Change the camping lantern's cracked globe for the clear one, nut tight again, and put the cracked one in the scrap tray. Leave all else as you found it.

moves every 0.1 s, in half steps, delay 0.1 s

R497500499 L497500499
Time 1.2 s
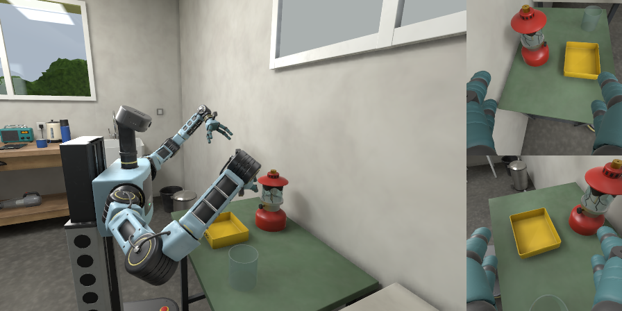C514 R503579444493554584599496511112t519434631i519566631m481566631r481434631e454597370 L480559584548562438418508444112t519566631i519434631m481434631r481566631e402580605

R497496499 L497496499
R497490499e501492502 L497490499e502492499
R497480499e503482501 L497480499e502480499
R497470499e500470500 L497470499e500470500
R497460499e500460500 L497458499e500458500
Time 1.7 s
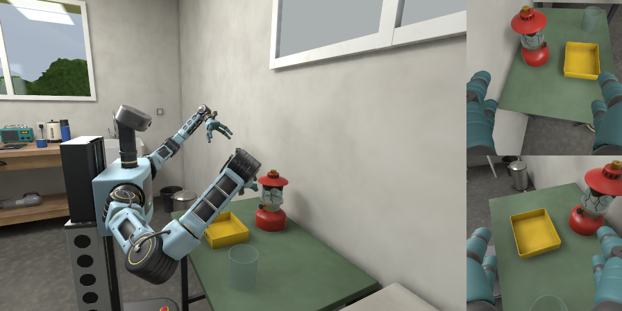C514 R503576444493554584599496511112t519434631i519566631m481566631r481434631e454594370 L480557584548562438418507444112t519566631i519434631m481434631r481566631e402578605

R497448499e503450501 L497448499e502450499
R497438499e507446506 L497438499e507444497
R497438499e507448506 L497438499e509444496
R500444500e507452506 L499444498e508450499
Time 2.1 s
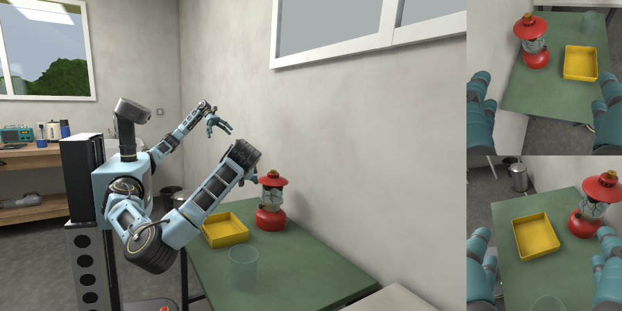C514 R503567444493554584599496511112t519434631i519566631m481566631r481434631e454586370 L480547584548562438418508444112t519566631i519434631m481434631r481566631e403569604

R499446498e503450503 L499446498e504448500
R497444499e503444501 L497442499e502444499
R497448499e500446500 L497446499e500446500
R497446499e500446500 L497446499e500446500
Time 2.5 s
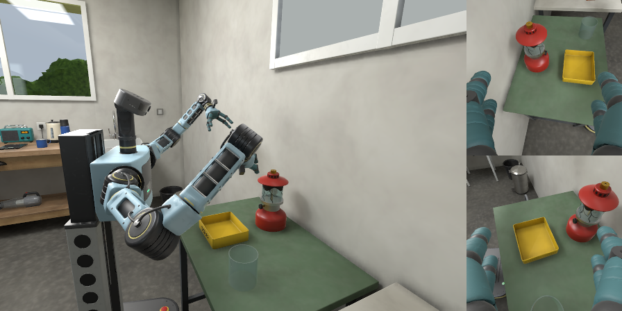C514 R503559444493554584599496511112t519434631i519566631m481566631r481434631e455577370 L480539584548562438418508444112t519566631i519434631m481434631r481566631e403561604

R497446499e501446502 L497446499e502446499
R497446499e503448503 L498446501e504448498
R497450499e501452502 L497450499e502452499
R497452499e501452502 L497452499e502452499
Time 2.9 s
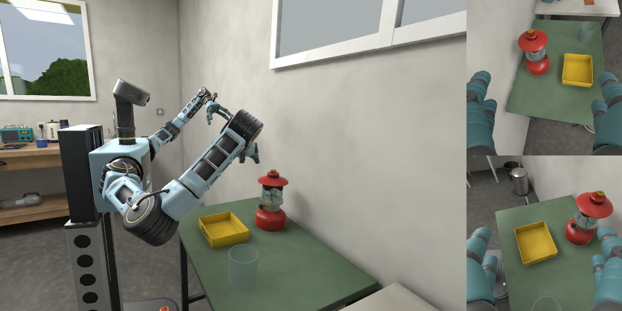C514 R503550444493554584599496511112t519434631i519566631m481566631r481434631e455569370 L480530584548562438418508444112t519566631i519434631m481434631r481566631e403552604

R497454499e501454502 L497454499e500454500
R497452499e501452502 L497452499e500452500
R497448499e503450503 L497446499e502448499
R498446501e503448503 L497446499e504448498
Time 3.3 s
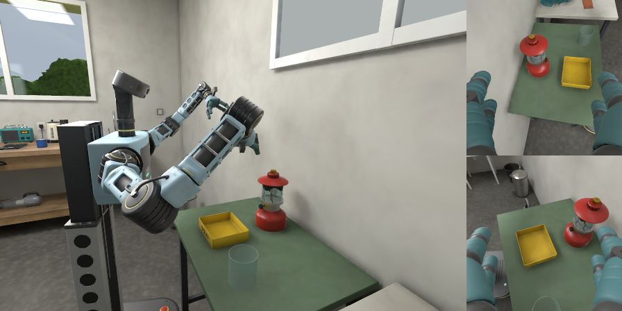C514 R503542444493554584599496511112t519434631i519566631m481566631r481434631e455561370 L480522584548562438418508444112t519566631i519434631m481434631r481566631e403544604

R497450499e503452501 L497450499e502452499
R497452499e501452502 L497452499e502452499
R497452499e501454502 L497452499e502452499
R497454499e501454502 L497454499e502454499
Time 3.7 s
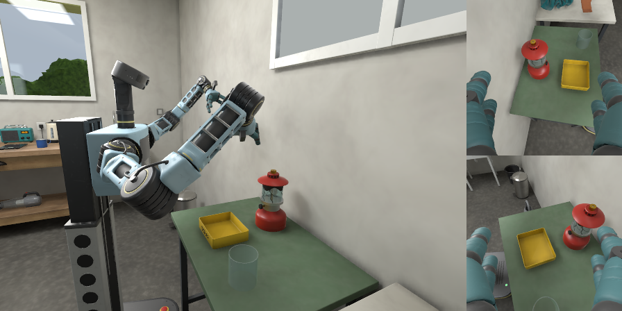C514 R503534444493554584599496511112t519434631i519566631m481566631r481434631e455553370 L480514584548562438418507444112t519566631i519434631m481434631r481566631e403536604

R497454499e503456501 L497454499e503456501
R497452499e501452502 L497452499e503452501
R497446499e501446502 L497446499e502446499
R497448499e501448502 L497448499e502448499
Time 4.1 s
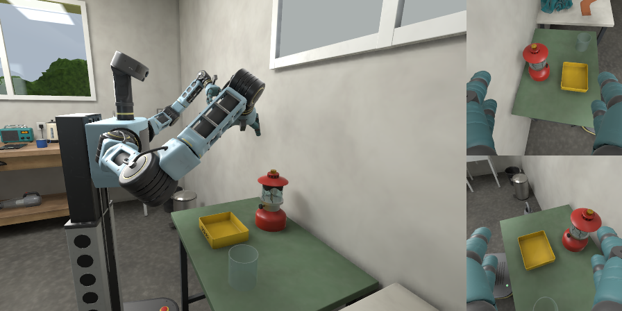C514 R503527444493554584599496511112t519434631i519566631m481566631r481434631e455545370 L480508584548562438418507444112t519566631i519434631m481434631r481566631e403529604

R497448499e503450501 L497446499e502448499
R497448499e501450502 L497448499e502448499
R497450499e501450502 L497450499e500448500
R497448499e501450502 L497450499e500450500
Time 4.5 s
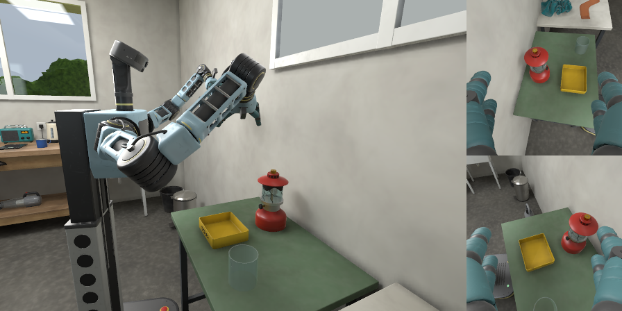C514 R503519444493554584599496511112t519434631i519566631m481566631r481434631e455537370 L480499584548562438418508444112t519566631i519434631m481434631r481566631e403520604

R497450499e500448500 L497450499e500450500
R497454499e500450500 L497452499e500452500
R497462499e497454497 L497460499e496456502
R497472499e497466499 L497470497e496468502
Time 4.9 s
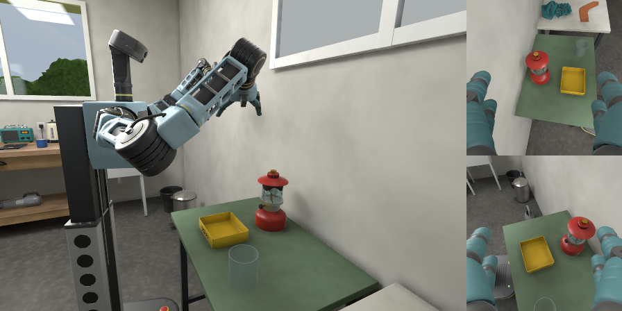C514 R503510444493554584599496511112t519434631i519566631m481566631r481434631e454529370 L480490584548562438418508444112t519566631i519434631m481434631r481566631e403512605

R497482499
hold
hold
hold
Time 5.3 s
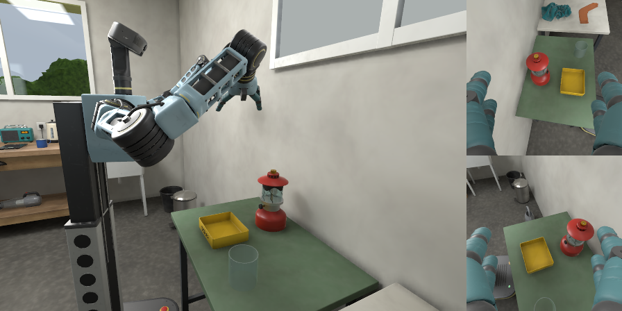C514 R503509444493554584599496511112t519434631i519566631m481566631r481434631e454526370 L480489584548562438418508444112t519566631i519434631m481434631r481566631e402510605

B500499502
B502493510
B505483522
B509473536
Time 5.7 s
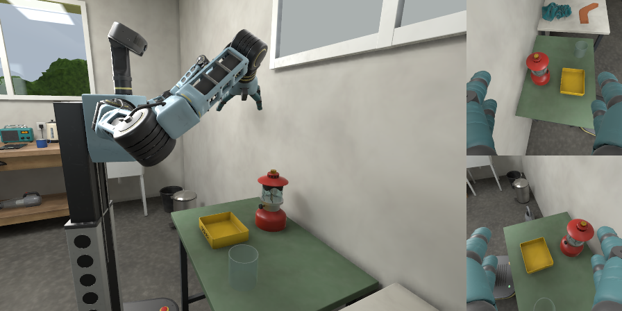C514 R504508446491555583599496513112t519434631i519566631m481566631r481434631e458526369 L477489585550561439419508441112t519566631i519434631m481434631r481566631e400510603

B513464548
B516456558
B518450567
L499498498 B520446573
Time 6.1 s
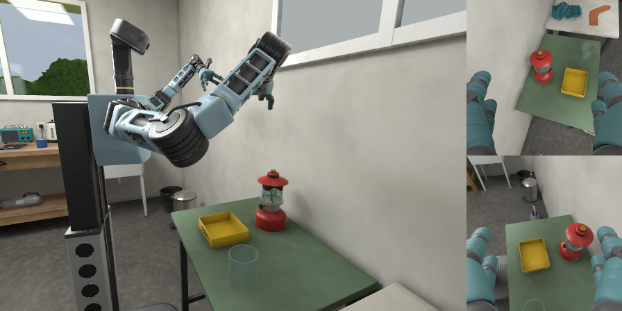C514 R519509450477554581596496529112t519434631i519566631m481566631r481434631e485526368 L470489582559562448430508429112t519566631i519434631m481434631r481566631e390510588

B521443577
B522442579
B521443578
B520446574
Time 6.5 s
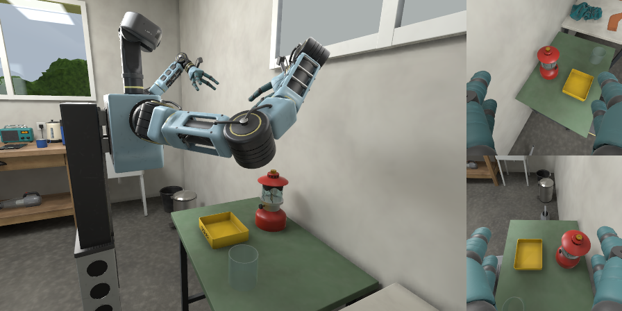C514 R534508459462554575588496548112t519434631i519566631m481566631r481434631e522526373 L459488579568562461445508417112t519566631i519434631m481434631r481566631e379510566

B518450567
B516456559
B513464549
B510472538
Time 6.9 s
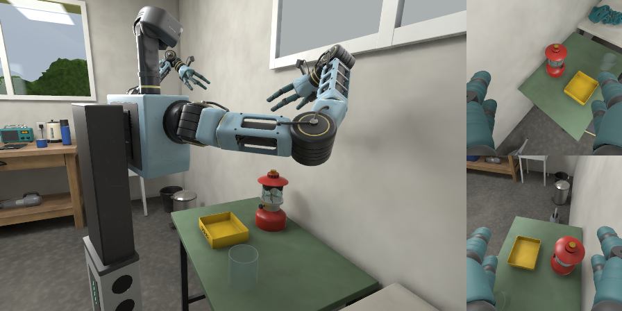C514 R548509471447554565576496565112t519434631i519566631m481566631r481434631e549526382 L451488573575562476463508407112t519566631i519434631m481434631r481566631e374510548

B506482525
B502492511
hold
hold
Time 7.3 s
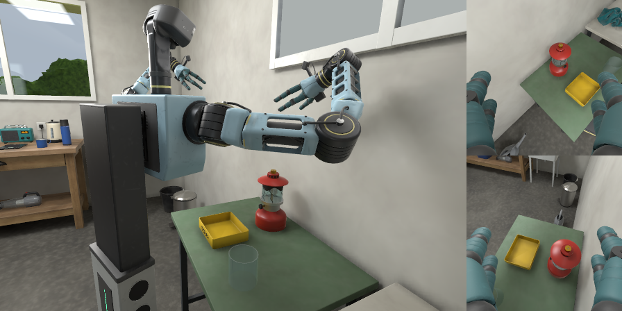C514 R551509474444554563573496568112t519434631i519566631m481566631r481434631e555526385 L449488572576562479468508406112t519566631i519434631m481434631r481566631e373510543

hold
hold
hold
hold
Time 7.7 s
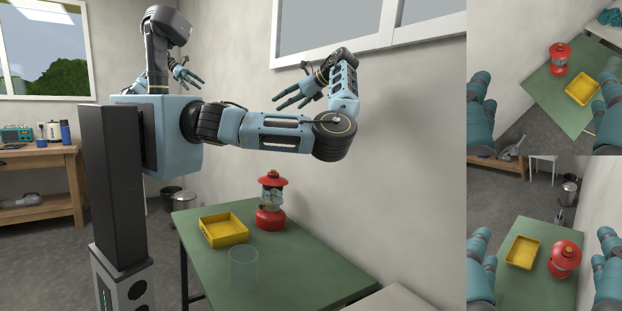C514 R550508474445555563573496568112t519434631i519566631m481566631r481434631e555526385 L448488573576562479468508406112t519566631i519434631m481434631r481566631e373510543

hold
hold
hold
hold
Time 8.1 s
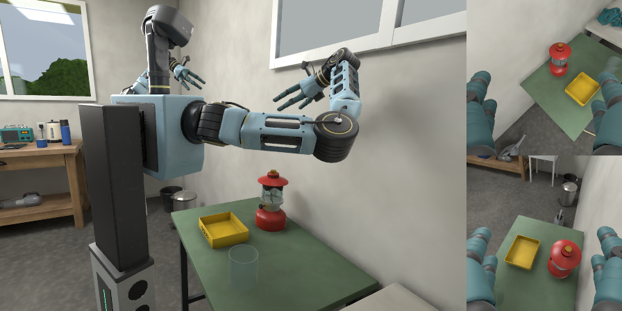C514 R550508474445554563573496568112t519434631i519566631m481566631r481434631e555526385 L448488572576562479468508406112t519566631i519434631m481434631r481566631e373510543

hold
hold
R497510503492504501500t500511500i500490500m500490500r500510500
R496522511482510504500t500512500i500488500m500488500r500512500
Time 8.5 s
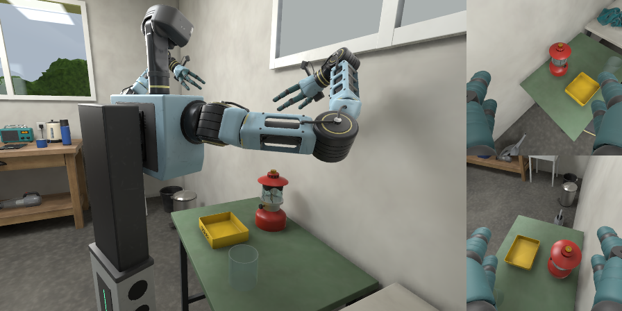C514 R550509474445555563574497568111t519437632i519564631m481564631r481436631e555526385 L448488572576562479468508406112t519566631i519434631m481434631r481566631e373510543

R493546523464522507500t500511500i500489500m500489500r500511500
R491566535450534511500t500510499i500490499m500490499r500510499
R490586546438546513500t500511500i500489500m500489500r500511500
R489596553431554513500t500511500i500489500m500489500r500511500
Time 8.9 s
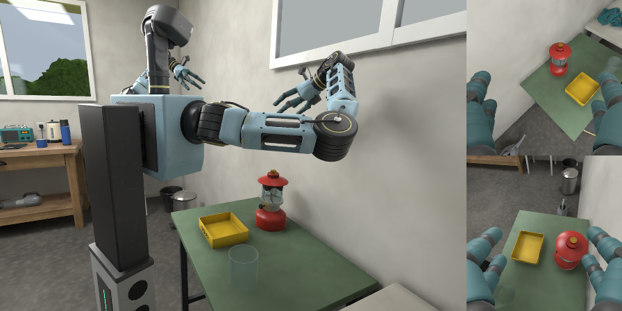C514 R549517478449564557581513557085t519450631i519551631m481551631r481449631e556526389 L448488572576562479468508406112t519566631i519434631m481434631r481566631e373510543

R488600556430562510500t500512500i500489500m500489500r500511500
R488602556431566507500t500512500i500489500m500489500r500511500
R488602556434570504500t500512500i500489500m500489500r500511500
R485602555436572500500t500512500i500489500m500489500r500511500
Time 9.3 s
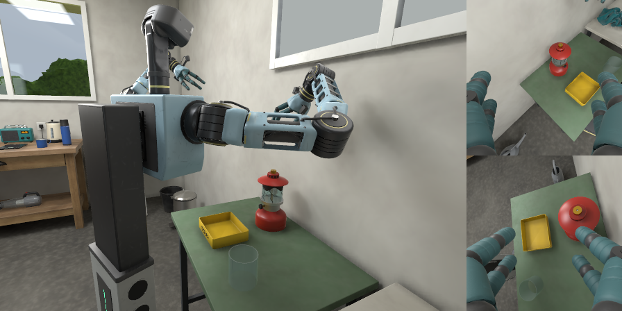C514 R548534488462582543592534517058t519465631i519539631m481539631r481461631e557526399 L448488573576562479468508406112t519566631i519434631m481434631r481566631e373510543

R486604557439574497500t500505500i500488500m500488500r500512500
R486604557444578492500t500505500i500495500m500495500r500505500
R488604556446580487500i500494500m500494500r500506500
R488604556451582483500t500508498i500489497m500489497r500511497
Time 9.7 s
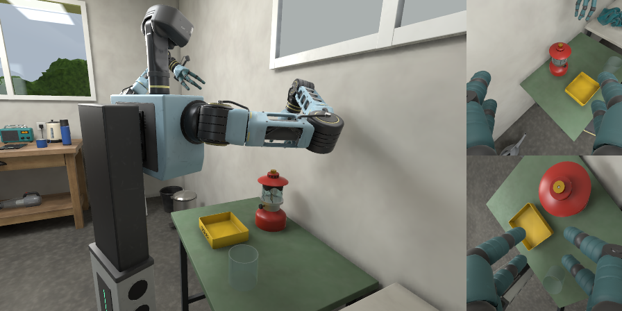C514 R546553498480595522588528461038t519474631i519528632m481528632r481472632e556527413 L448488573576562479468508406112t519566631i519434631m481434631r481566631e373510543

R487606563454584481500t500501499i500498499m500498499r500502499
R487606567461586481500t500499500i500500499m500500499r500500499
R485596575470584483500i500503501m500503501r500497501
R485582575481576487500
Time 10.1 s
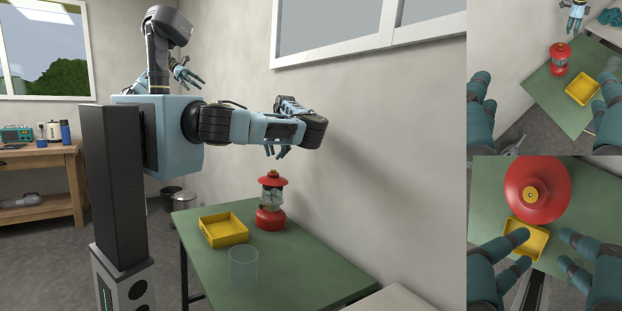C514 R545568507494600506565508424032t519476631i519524630m481524630r481476630e551528431 L448488573576562479468508406112t519566631i519434631m481434631r481566631e373510543

R489560562491558491500
R491540544498540495500
R495520522
R497508508
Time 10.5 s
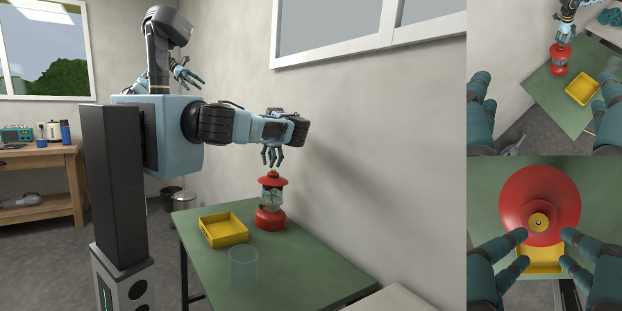C514 R543578517500600500538500407034t519475631i519525631m481525631r481475631e545530441 L448489573576562479468507406112t519566631i519434631m481434631r481566631e373510543

hold
hold
R499500498500500500500
hold
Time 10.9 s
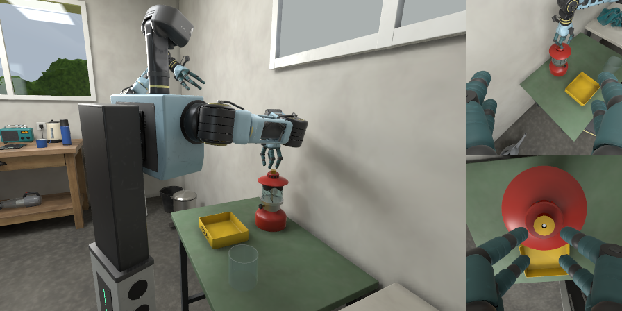C514 R543579518500600500536500407034t519475631i519525631m481525631r481475631e545530441 L448488573576562479468508406112t519566631i519434631m481434631r481566631e373510543

hold
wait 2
R500498496
R501496493
hold
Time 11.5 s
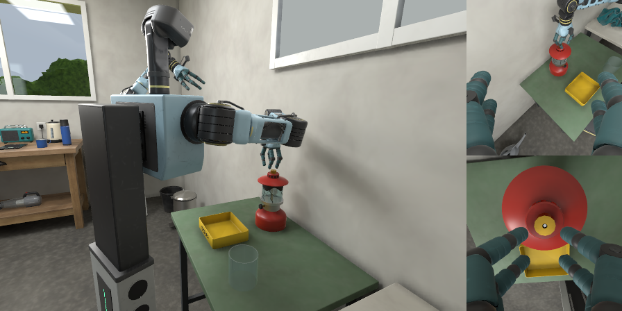C514 R543579518500600500536500407034t519475631i519525631m481525631r481475631e545530441 L448488573576562479468508406112t519566631i519434631m481434631r481566631e373510543

hold
hold
hold
R501500497500518500500
R504500498500540500500
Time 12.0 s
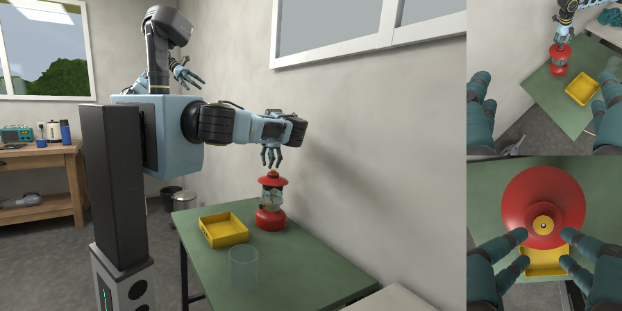C514 R543579518500600500534500406034t519475631i519525631m481525631r481475631e545530441 L448488573576562479468508406112t519566631i519434631m481434631r481566631e373510543

R507500501500574500500
R510500502500600500500
R512500503500618500500
R512500503500626500500
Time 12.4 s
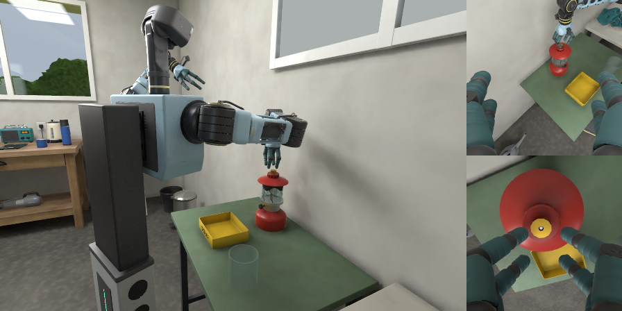C514 R544579519500600500495500400034t519475631i519525631m481525631r481475631e544530442 L448488573576562479468508406112t519566631i519434631m481434631r481566631e373510543

R512500503500628500500
R512500503500630500500
R512500503500630500500
R512500503500630500500
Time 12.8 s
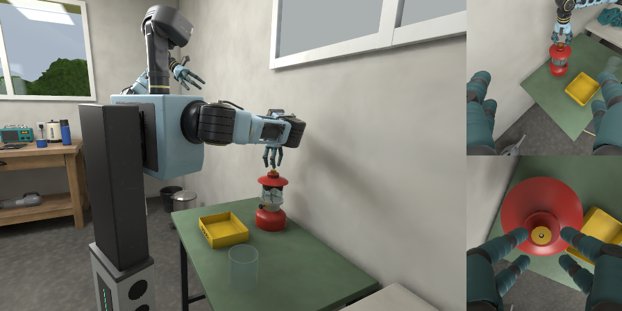C514 R546579520500600500430500428034t519475631i519525631m481525631r481475631e543531443 L448488573576562479468508406112t519566631i519434631m481434631r481566631e373510543

R512500501500630500500
R512500501500630500500
R512502503499630498500
R511500504499630498500
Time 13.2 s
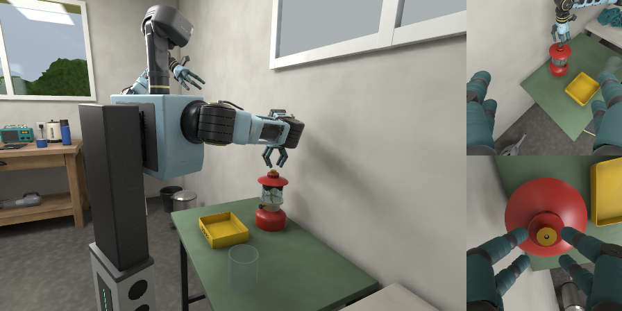C514 R548579521500600500400500494034t519475631i519525631m481525631r481475631e542532444 L448488573576562479468508406112t519566631i519434631m481434631r481566631e373510543

R511500504500630500500
R512500503500626500500
R510500502500606500500
R507500501500582500500
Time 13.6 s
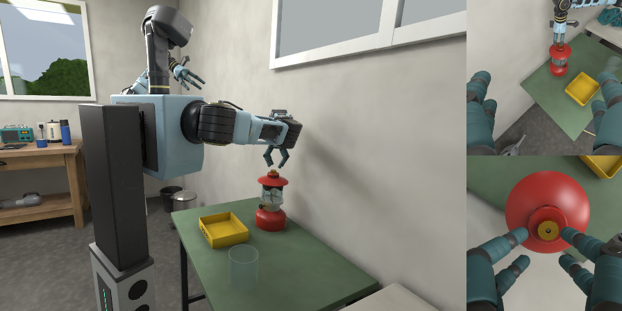C514 R550579522500600500426500567034t519475631i519525631m481525631r481475631e541532446 L448488573576562479468508406112t519566631i519434631m481434631r481566631e373510543

R504500498500550500500
hold
hold
R500498496
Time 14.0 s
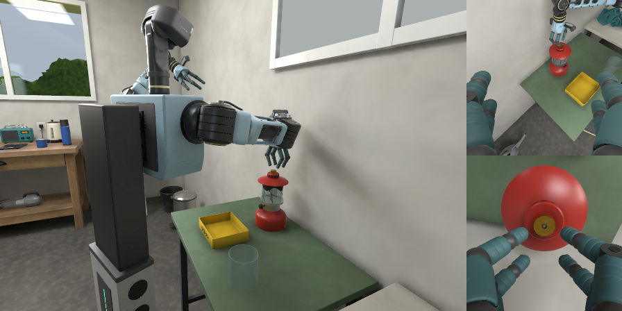C514 R551580522500600500442500581034t519475631i519525631m481525631r481475631e540532446 L448488573576562479468508406112t519566631i519434631m481434631r481566631e373510543

hold
hold
R500506496
R501512497
R501522497
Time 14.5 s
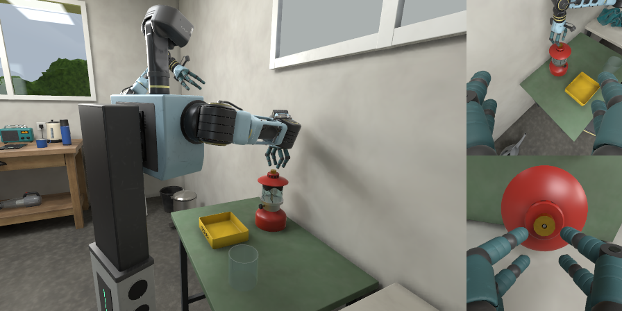C514 R551581522500600500442500581034t519475631i519525631m481525631r481475631e540532446 L448488573576562479468508406112t519566631i519434631m481434631r481566631e373510543

R500528496
R498528496
R498522496t500505500i500495500m500495500r500505500
hold
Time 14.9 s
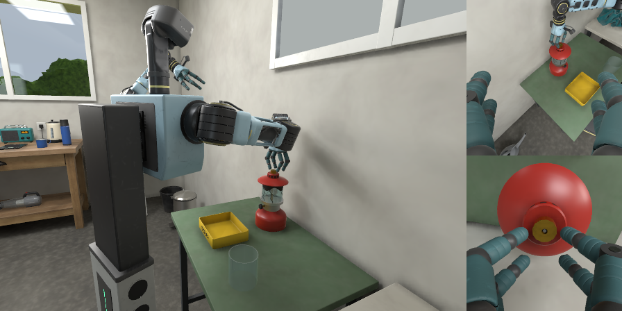C514 R551585522500600500442500581032t519476631i519524631m481524631r481476631e540534446 L448488573576562479468508406112t519566631i519434631m481434631r481566631e373510543

Rt500505500i500495500m500495500r500505500
R500500496502502499500t500505500i500495500m500495500r500505500
Rt500499500i500495500m500495500r500505500
Rt500505499i500492498m500493498r500507498
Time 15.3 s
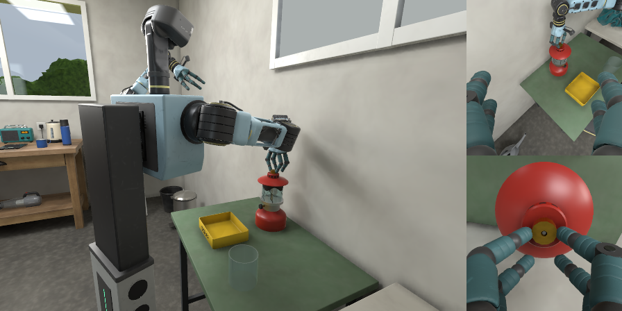C514 R551585522500600500442500582024t519480631i519520632m481518631r481482631e540534446 L448488573576562479468508406112t519566631i519434631m481434631r481566631e373510543

Rt500510496i500485494m500487494r500513494
Rt500515494i500479491m500482492r500518492
Rm500486493r500514493
Rt500515495i500478491m500491496r500509496
